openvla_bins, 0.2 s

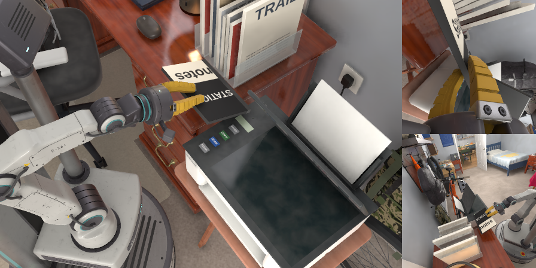R -13 -96 1079, 79 -23 57, 31 -66 -68, 18. Camera 998, 0 -54 -84

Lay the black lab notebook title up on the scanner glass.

152 153 110 127 139 151 9
